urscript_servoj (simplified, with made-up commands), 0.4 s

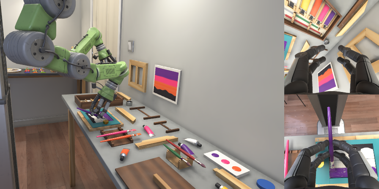R joints -32 -27 85 31 79 -150 9, 288 11 63, -50 1 -87, 3 100 -1, 5, tips 18 -12 146, 18 9 146, -18 11 146, -18 -11 146. L joints 32 -15 65 78 77 -140 -112, 506 355 229, 44 -16 -88, 76 60 27, 33, tips 19 24 146, 18 -25 146, -18 -24 147, -18 24 146. Torso joints 746. Base. Camera 4 -924 419, 49 84 -25, 87 -49 7
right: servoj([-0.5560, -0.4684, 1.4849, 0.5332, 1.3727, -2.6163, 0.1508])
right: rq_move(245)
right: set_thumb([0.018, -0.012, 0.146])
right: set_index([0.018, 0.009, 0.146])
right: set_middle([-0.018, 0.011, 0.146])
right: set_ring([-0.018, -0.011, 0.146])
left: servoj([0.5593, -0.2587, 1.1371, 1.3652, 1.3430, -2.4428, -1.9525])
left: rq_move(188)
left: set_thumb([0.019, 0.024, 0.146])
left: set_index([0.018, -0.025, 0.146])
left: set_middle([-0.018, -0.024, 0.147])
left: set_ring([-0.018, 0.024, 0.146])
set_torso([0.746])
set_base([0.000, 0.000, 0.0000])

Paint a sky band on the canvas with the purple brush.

right: servoj([-0.5837, -0.6822, 1.5891, 0.7738, 1.3025, -2.6252, 0.1877])
right: rq_move(255)
right: set_thumb([0.018, 0.002, 0.138])
right: set_index([0.018, -0.011, 0.136])
right: set_middle([-0.018, -0.011, 0.136])
right: set_ring([-0.018, 0.011, 0.135])
left: servoj([0.5591, -0.2728, 1.1749, 1.3438, 1.3444, -2.4454, -1.9500])
left: rq_move(187)
left: set_thumb([0.018, 0.025, 0.146])
left: set_index([0.018, -0.025, 0.147])
left: set_ring([-0.018, 0.025, 0.146])
set_torso([0.742])
set_base([0.000, 0.000, -0.0001])
